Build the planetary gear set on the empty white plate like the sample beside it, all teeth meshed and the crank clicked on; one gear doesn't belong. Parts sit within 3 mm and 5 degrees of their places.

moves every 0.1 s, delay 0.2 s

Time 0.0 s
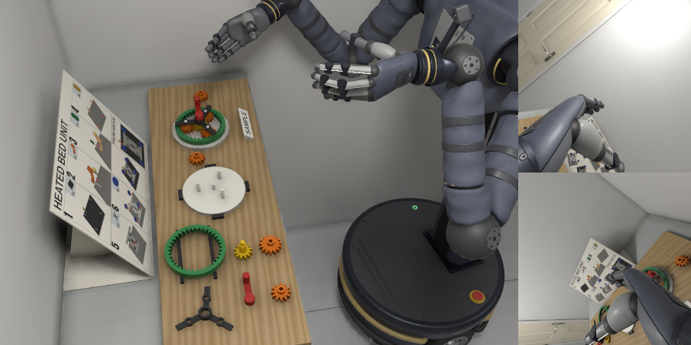C547 R479705542483494402410541513096t515488623i521606624m504606625r487607622l472604602e561760599 L528649454410493544544504590096t515512623i521394624m504394625r487393622l472396602e594722416

hold
Rm500498500
Ri498500500m500481499r500489501l500498501
Ri496500500m500456485r500458494l502476507
Ri495500500m502444462r502436467l506446496
Ri496500500m502457456r503447447l507438468
Rm502480467r502475452l504460454
Rl502486464
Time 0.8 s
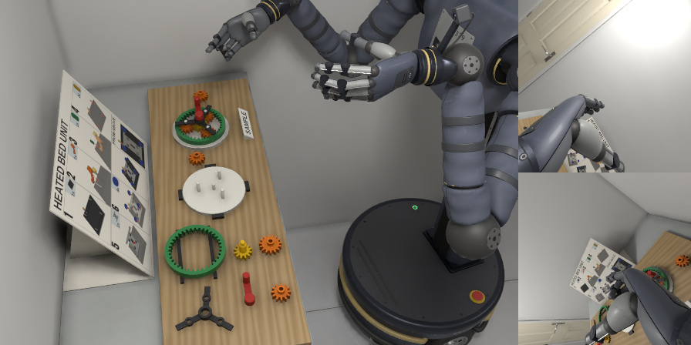C547 R479705542483494402410541513077t515488623i517605624m505554601r488552605l475565607e561760599 L528649454410493544544504590096t515512623i521394624m504394625r487393622l472396602e594722416

Rm500498493r500500493l501500485
Rm500500495r500500498l501500497
R499501500501500500500l501500498
R496504502504501501500r500500499e499500499
R491510506508502504500l500500498e498500497
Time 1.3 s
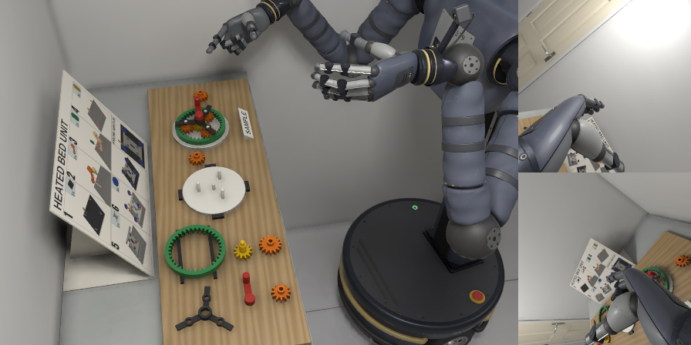C547 R479705542483494402410541513071t515488623i515605624m506543575r490540567l479538563e561760599 L528649454410493544544504590096t515512623i521394624m504394625r487393622l472396602e594722416

R486516510514502506500l500500498e497500495
R482523513520502506500e495499494
R479530517525502506500e495498493
R477535520528501506500l500501499e494498492
R478539523531499506500e493498491
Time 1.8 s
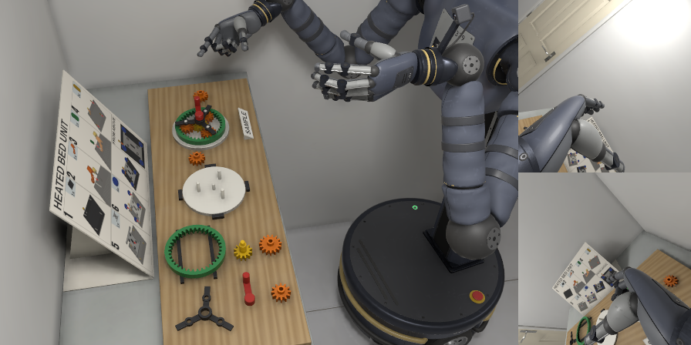C547 R472714547479517404407529525072t515488623i515605624m506544574r490540566l479538561e560759597 L528649454410493544544504590096t515512623i521394624m504394625r487393622l472396602e594722416

R480541524532497504500e493498491
R484541525532496502500e493497491
R488540525531494500500e493497491
R492537523528492498500e493498491
R496532520524492497500e494498493
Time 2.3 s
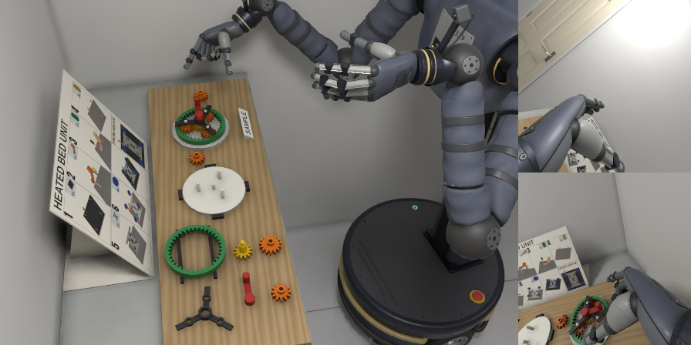C547 R462738561481565427404504529072t515488623i515605624m506544574r490540566l478539560e556758592 L527649454410493544544504590096t515512623i521394624m504394625r487393622l472396602e594722416

R498526517520493497500e496498494
R499518513515494498500e497498495
R500511508509496498500e498499497
R501505503
R501501500501500500500
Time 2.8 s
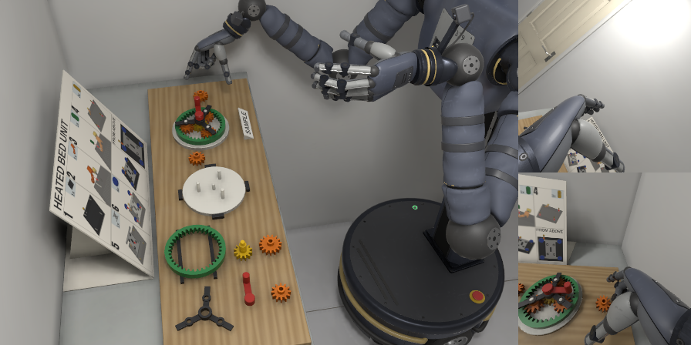C547 R460753571492588453401500517072t515488623i515605624m506544574r490540566l478539560e553757589 L528649454410493544544504590096t515512623i521394624m504394625r487393622l472396602e594722416

hold
R500499500
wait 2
R500500500t500505501i500489501
Rt500512501i500483501
Ri500484501
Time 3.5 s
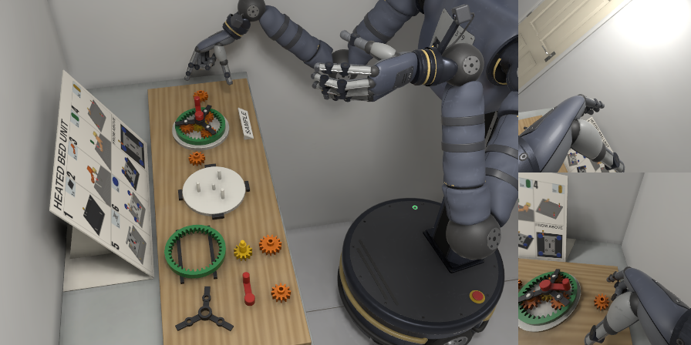C547 R460754571493589455401500516072t515488623i515605624m506544574r490540566l478539560e553757588 L528649454410493544544504590096t515512623i521394624m504394625r487393622l472396602e594722416

Rt500513500i500487500
Rt500513500i500493500
Rt500514500i500494500
Rt500503500
Rt501515499i501483498m500500498r500500498l501500498
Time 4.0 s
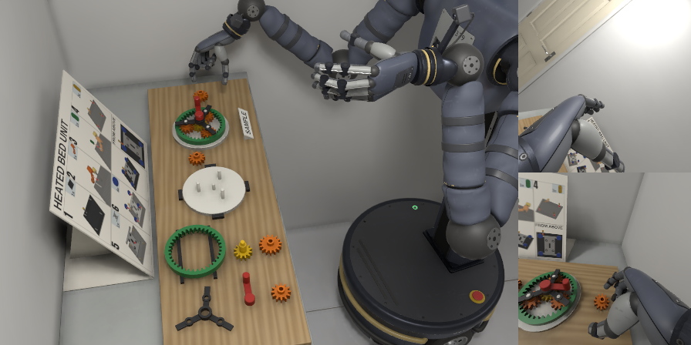C547 R460754571493589455401500516044t515504624i515584625m506544574r490540566l478539560e553757588 L528649454410493544544504590096t515512623i521394624m504394625r487393622l472396602e594722416

Rt500503500i500497500m501500500r500500499l501500500
Rt501516498i501485498m500500499r500500499l500500499
Rt499497500i499507501m500500501r500500501l500500501
hold
hold
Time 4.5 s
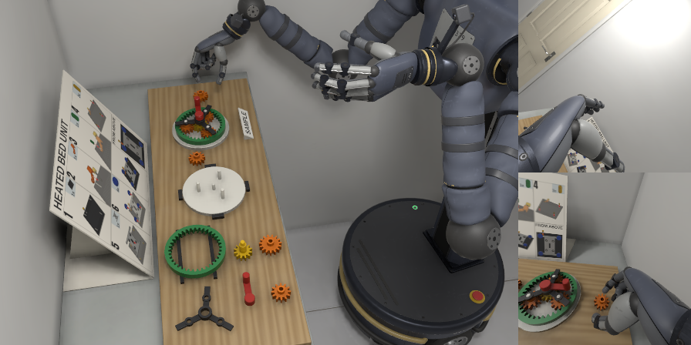C547 R460754571493589455401500516025t516518624i516574625m506544573r490540565l479539559e553757588 L528649454410493544544504590096t515512623i521394624m504394625r487393622l472396602e594722416

hold
hold
R491507501e498498508
R484515503e496496515
R484521504e498498512
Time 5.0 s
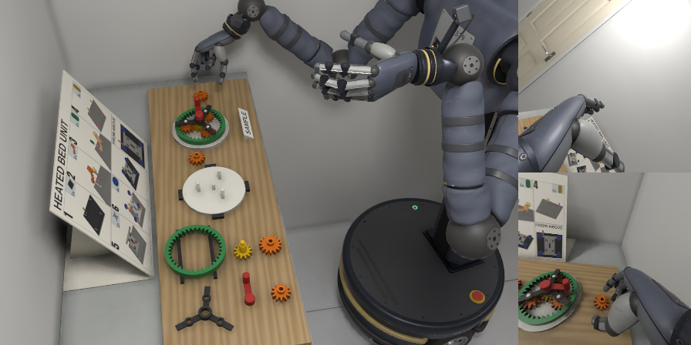C547 R460754571493589455401500516031t515515624i515579625m506544574r490540566l479539560e553757588 L528649454410493544544504590096t515512623i521394624m504394625r487393622l472396602e594722416

R489522503
R495520501
R499516500t500505500i500496500
R501513500t500506500i500495500
R500510500i500495500
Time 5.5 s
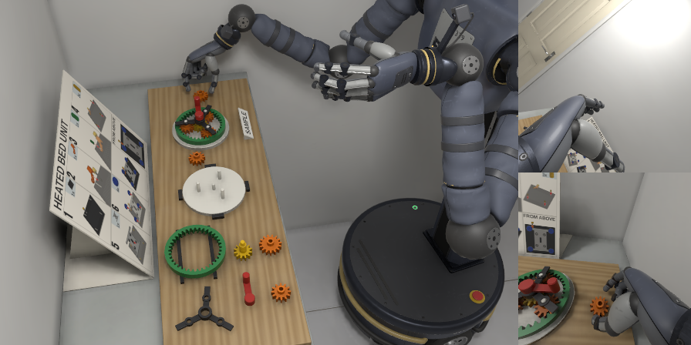C547 R454763572493589455401500516032t515515624i515579625m506544574r490540566l479539560e553756593 L527649454410493544544504590096t515512623i521394624m504394625r487393622l472396602e594722416

Rt500504500i500495500
Ri500495500
Ri500495500
Rt500504500i500495500
Ri500495500
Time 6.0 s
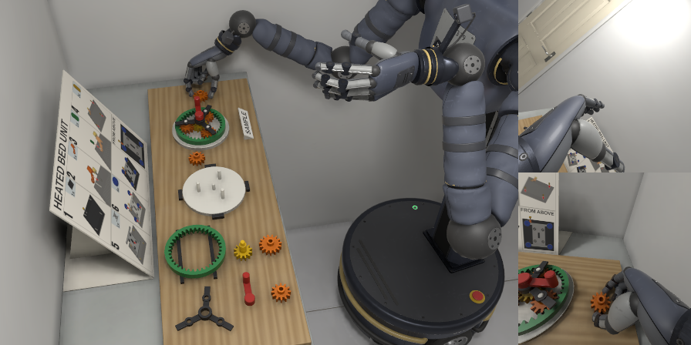C547 R454767572493589455401500516024t515519624i515573625m506544574r490540566l479539560e555757593 L528649454410493544544504590096t515512623i521394624m504394625r487393622l472396602e594722416

Rt500505500i500494500
Rt500501500i500494500
Rt500502500i500497499
Rt500507499i501493498m500500499r500500499l500500499
Rt500512498i501489497m500500497r500500497l500500497
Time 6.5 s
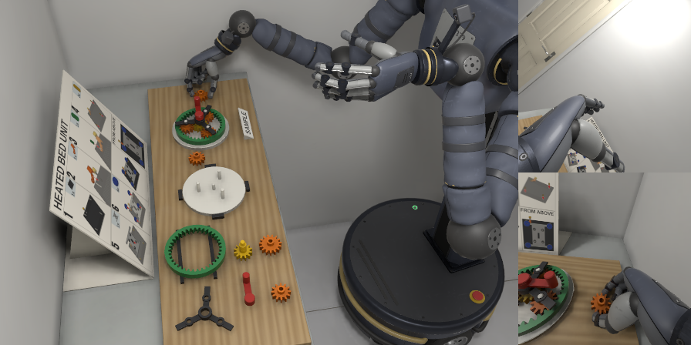C547 R454767572492589455401500516022t515519625i515569626m506544574r490540566l479539560e554757593 L528649454410493544544504590096t515512623i521394624m504394625r487393622l472396602e594722416

Rt500514497i501488497l501500497
Rt500513498m500500497r500500497 Li499500500m500507500r500502500
Rm500500497r500500497l501501498 Li497500500m500533494r500520501l501508504
Rm500500497l501500498 Li495500500m501556473r501552487l503537506
Rm500500497r500500497l500500498 Li495500500m502552456r502563458l507561486
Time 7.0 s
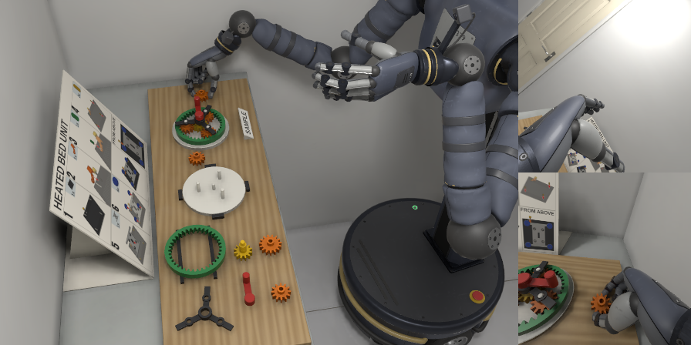C547 R454767572493589455401500516020t516520624i515566625m506544571r490540563l479539557e554757593 L528649454410493544544504590096t515512623i521394624m504395625r487393622l472396602e594722416

Rm500500497r500500497l500500498 Lm502530459r502544447l507556457
Lr502517459l505529452
Rm500500497r500501497l500501498 Lm501502492r501502485l501505470
Lm500501495r500500498l500499492
Lm500500496r500500498l500500498
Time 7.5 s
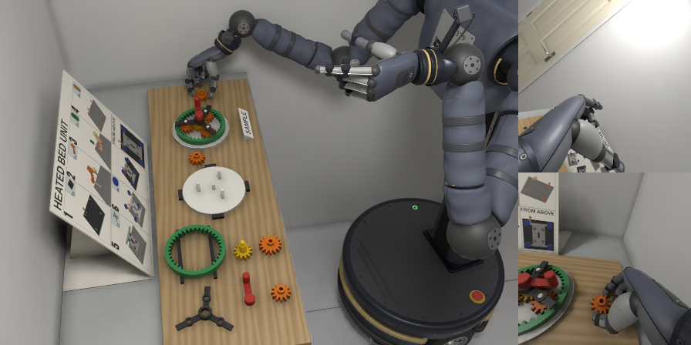C547 R454767572493589455401500516020t516520624i515566625m506544566r490540559l479540554e554757593 L528649454410493544544504590072t515512623i515395624m506456580r490460572l480462570e594722416

Rm500501498r500501499l500501498
hold
R500498500 L498504499499500499500t500495502i500511502r500500498l500499499
R499482500r500501499 L496517494497501495500t500488502i500517502
R498464497t500510498i502492498 L494531488494502491500t500489501i500516501
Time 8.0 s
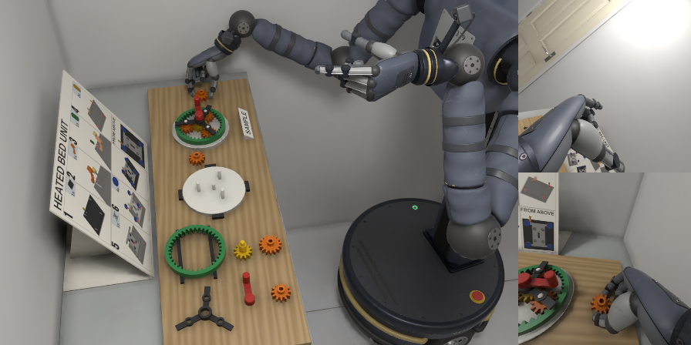C547 R454767572493589455401500516021t516520624i515566625m506545563r490541557l478541551e554757593 L528649454410493544544504590072t515512623i515395624m506456574r490460568l479462560e594722416

R500453490500497500500t500509499i501493499r499502499 L494540483493503489500t500488500i500511500
R502454479500494500500t500506499i501496499m500500501r499501501l501500501 L493544482492503487500t500491500i500511500e542511488
R501465465500491500500m500500502r500500502l501499502 L492546482491503487500t500489500i500505500
R501478453500487500500i501494499m500499503 L491546483491503487500t500489500i500504500
R501488447500485500500r500499502l500499502 L491547483491504487500t500494500i500506500r500500499
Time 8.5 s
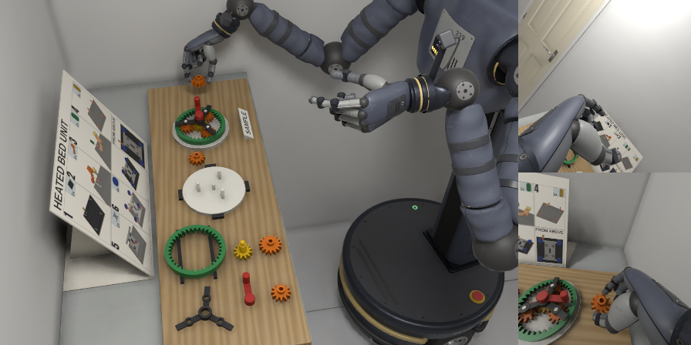C547 R454749568494589455401500512020t515521624i515568626m506545563r490543556l478542551e547752592 L525666448413513547548505588046t515497625i515415626m506456574r490460567l478461560e609728412

R501494445500485500500e488491487 L491547483491504486500t500502500i500501500
R502498445500485500500m500500501e489491491 L491546483491503486500t500501500i500502500
R502502446500485500500t500507499i500493498e488489495 L491546484491503487500t501481497i502518496m500500498r500499498l500500498
R501505446500486500500t501508499i501492498e488489492 L490546484492503487500t500496500i500500499m500501500r500499500l501500500
R501506446499486500500t501509499i501491498m500501499r500501499l501501499e487487491 L490547484492503487500i500496500m500500501r500500501
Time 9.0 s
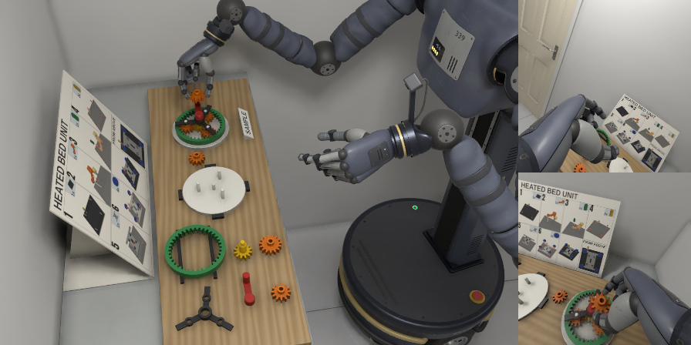C547 R455743540506589455401500486020t515521624i515568626m506544566r490541559l478540553e539746584 L520693439423541548555507583037t515490625i515421626m506456574r490460566l478461560e626728409

R502508445499485500500t501510498i502490498m500501498r500501498l500501498e487485490 L491546483491503487500t499507501m500500501
R502509445500485500500t501511498i501489497e484481491 L491547483491503487500i499496501
R502511445499486500500t501512498i501488497m500500498r500501498e482478491 L491546484491503487500
R501513447499486500500e483477486 L490547485491503487500
R500515449499486501500e488478474 L490547485492503488500
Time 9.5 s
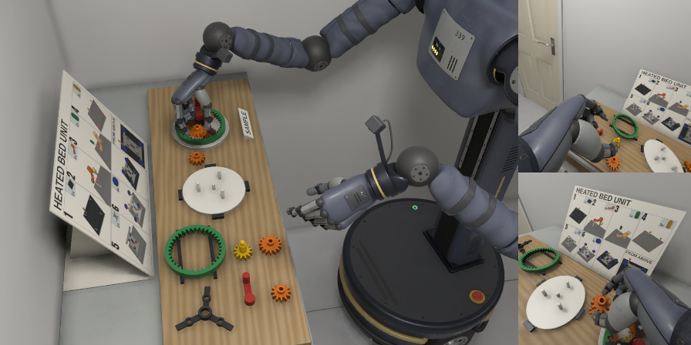C547 R457746510519589459409501459020t515521624i516567626m506545565r490542557l478541552e531738579 L516719430439566544562505579032t515485625i515421625m506456574r490460566l479461560e630727408

R501515452499487501500m500500499e493481466 L491547485492502488500
R502515461500490500500 L491546485492502488500
R501513474500494500500 L492544487492502489500
R500507488t501511498i502490498r500500499l500500499 L494535490494502492500
Rt500507499i501493499 L496524494496501495500
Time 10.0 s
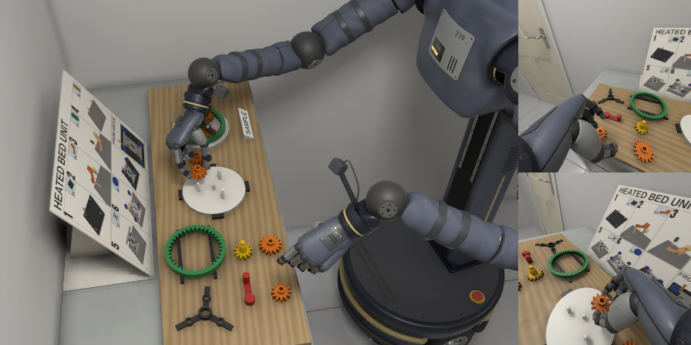C547 R459754485529589465421501438020t515521624i515567625m506545563r490543557l478541552e525727565 L512746421459584535567501575032t515485625i515421626m506456574r490460566l479461560e625728409

Rt500505499i501495499m500500501r500500501l501500501 L498511498498500497500
Rm500500502r500499502 L500503500499500499500
Rm500500503l501499502
R500500500500499500500r500499502
hold
